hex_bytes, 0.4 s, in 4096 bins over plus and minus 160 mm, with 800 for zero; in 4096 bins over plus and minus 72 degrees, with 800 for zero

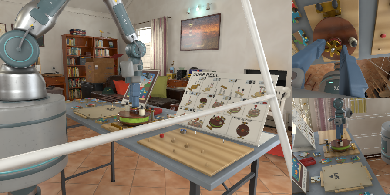R -51 192 977, -1 100 0, 27 0 -96, 45. Base. Camera 1111, 0 16 99, 100 -1 0

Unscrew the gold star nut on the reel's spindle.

80080180080C80280258C800800800
